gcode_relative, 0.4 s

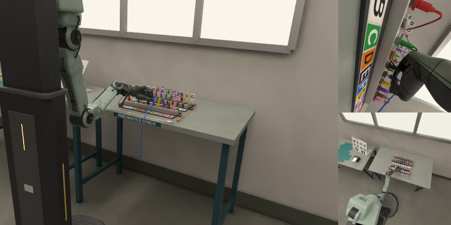R 664 -193 936, 16 -95 -27, 99 16 4, 0, tips 21 43 130, 24 66 133, 8 54 76, -13 52 67. Base. Camera -903 -837 1400, 90 31 -31, 34 -94 7

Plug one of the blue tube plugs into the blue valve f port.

G91 G1 X0.1 Y-0.2 Z-5.7
M100 (thumb) 1.8 5.0 -4.1
M100 (index) 1.0 -3.9 -5.0
